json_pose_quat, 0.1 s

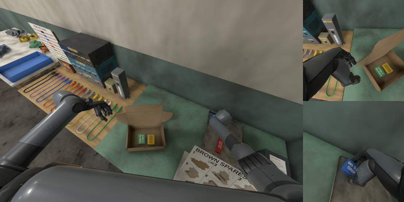R 599 -454 803, 2 -2 -100, 76 -65 3, 50, tips 17 24 123, 28 95 125, 6 86 125, -16 84 121. L 400 297 1040, -29 -44 -85, -94 -4 34, 38, tips 17 -20 123, 26 -74 125, 6 -74 124, -15 -74 121. Base. Camera 122 10 1589, 60 7 -80, 12 -99 0
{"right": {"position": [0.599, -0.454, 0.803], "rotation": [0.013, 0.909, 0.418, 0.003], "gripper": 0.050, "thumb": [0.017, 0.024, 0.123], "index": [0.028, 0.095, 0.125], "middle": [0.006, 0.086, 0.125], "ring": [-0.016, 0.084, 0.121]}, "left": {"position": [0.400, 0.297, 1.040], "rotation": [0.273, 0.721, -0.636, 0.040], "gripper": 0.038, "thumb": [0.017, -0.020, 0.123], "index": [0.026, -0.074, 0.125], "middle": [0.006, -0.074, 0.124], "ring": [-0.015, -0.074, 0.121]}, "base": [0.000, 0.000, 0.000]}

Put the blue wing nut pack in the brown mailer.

{"right": {"position": [0.596, -0.453, 0.818], "rotation": [0.001, 0.908, 0.418, -0.006], "gripper": 0.033, "thumb": [0.018, 0.035, 0.120], "index": [0.027, 0.079, 0.125], "middle": [0.006, 0.078, 0.124], "ring": [-0.016, 0.083, 0.121]}, "left": {"position": [0.401, 0.297, 1.039], "rotation": [0.273, 0.721, -0.635, 0.039], "thumb": [0.017, -0.019, 0.124], "index": [0.026, -0.073, 0.125]}}
